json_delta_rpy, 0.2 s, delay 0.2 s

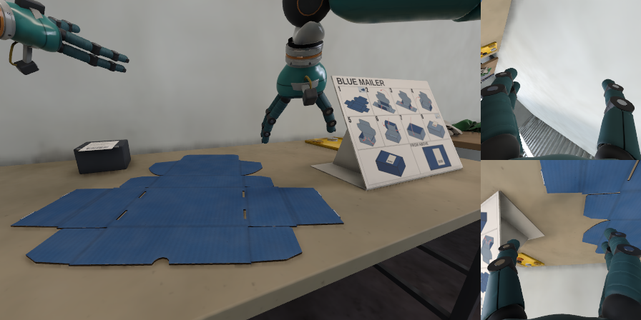R 547 -324 917, 37 -30 -88, 42 90 -13, 126, tips 0 -75 146, 12 74 147, -12 74 147. L 769 74 1101, 76 -65 -2, 56 63 54, 126, tips 0 75 145, 12 -74 147, -12 -74 147. Base. Head -22 17. Camera 185 -36 982, 88 -37 -29, -38 -92 0

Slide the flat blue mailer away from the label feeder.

{"left": {"position": {"x": 1.4, "y": 22.1, "z": -59.1}, "rotation": {"roll": 0.9, "pitch": 12.3, "yaw": 8.5}}}
